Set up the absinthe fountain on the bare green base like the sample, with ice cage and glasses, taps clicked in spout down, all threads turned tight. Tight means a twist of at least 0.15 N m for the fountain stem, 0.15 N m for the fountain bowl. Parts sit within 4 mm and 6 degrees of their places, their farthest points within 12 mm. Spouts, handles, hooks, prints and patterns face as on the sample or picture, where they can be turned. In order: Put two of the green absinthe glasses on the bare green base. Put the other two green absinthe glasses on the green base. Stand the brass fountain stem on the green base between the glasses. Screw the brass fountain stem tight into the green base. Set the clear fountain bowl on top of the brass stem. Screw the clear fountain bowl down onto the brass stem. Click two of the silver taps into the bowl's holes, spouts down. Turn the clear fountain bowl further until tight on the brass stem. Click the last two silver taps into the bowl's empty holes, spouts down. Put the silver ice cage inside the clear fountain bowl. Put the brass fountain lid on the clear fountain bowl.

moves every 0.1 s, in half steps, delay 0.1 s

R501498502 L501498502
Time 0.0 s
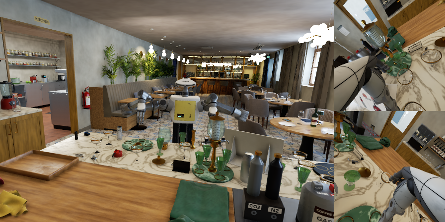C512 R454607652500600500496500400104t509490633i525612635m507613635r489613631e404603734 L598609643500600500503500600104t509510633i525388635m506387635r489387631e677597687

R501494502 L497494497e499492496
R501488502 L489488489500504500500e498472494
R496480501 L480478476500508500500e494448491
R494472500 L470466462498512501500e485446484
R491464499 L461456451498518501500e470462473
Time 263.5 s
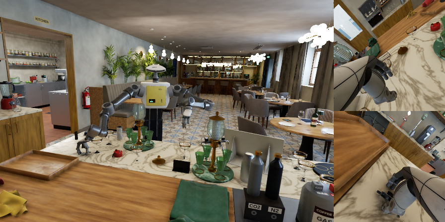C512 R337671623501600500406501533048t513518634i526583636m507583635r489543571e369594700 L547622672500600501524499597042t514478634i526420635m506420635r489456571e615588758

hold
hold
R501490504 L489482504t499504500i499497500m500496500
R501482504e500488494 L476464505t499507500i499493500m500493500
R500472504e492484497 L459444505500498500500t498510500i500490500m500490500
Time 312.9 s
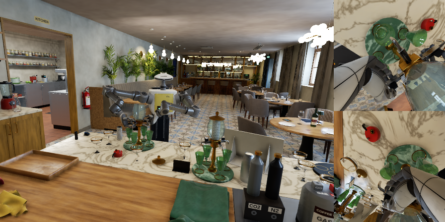C512 R434617662593501464502600509026t515527634i526569636m507571635r489547560e354558756 L453618699407504537498400505026t515473634i525430635m507431635r489453560e575600729

Rt502528491 Lt499473492
R502496506t502528491 L500498500t499473492
R504496509t502528491 L499498498t499473492
R504498509t502528491 L499496498t499473492
R504498509t502528491 L501496497t499473492
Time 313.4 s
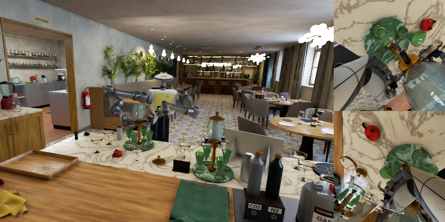C512 R435617663594500465503600508026t515527634i526569636m507571635r489547560e354558756 L452617699407502536500400505026t515473634i525430635m507431635r489453560e575601730

R506498509500498500500t502528491 L501498497t499473492
R505496507t502528491 L500498500t499474492
Rt502528491 Lt499474492
Rt502528491 L501498502t499474492
Rt501528491 Lt499474492
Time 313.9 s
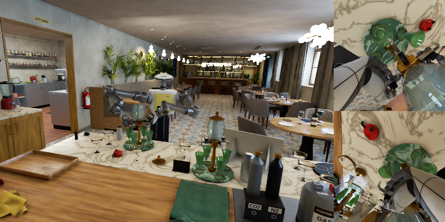C512 R435617664594500466503600509026t515527634i526569636m507571635r489547560e354558756 L452617698407502536500400505026t515473634i525430635m507431635r489453560e575601729

Rt501528491 Lt499474492
Rt501528491 Lt499474492
R502498506t503538485i497480493m499483493 L501498502t501463486i498518493m499519491
R504498509t505547477i496475490m498478489 L499498498t503454479i497523491m499523488
R504496511t505548477i496474490 L498496494t503453479m499524488
R504496511t506548476i495473489m498476488 L498496494t503452478i496524491
R504498511t505548477 L498498494t503452478i496524490m498525487
R507498512t506548476 L500496494t503453478
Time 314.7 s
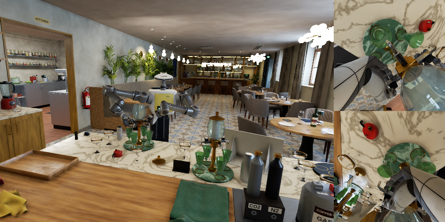C512 R436617666594500466503600508025t515528634i529568636m506571635r489547560e354557757 L451617696407502536499400505025t515473634i526431635m508431635r489453560e573600729

R508498514t506548476 L499496492t503452477
R509498518t506548476 L499498492t503451477m503523488
R511498522t506548476 L498498490t503451477
R511498522t506548477m500476489 L497498488t503451477
R511498523t506548477 L500498489t503450477m506523488
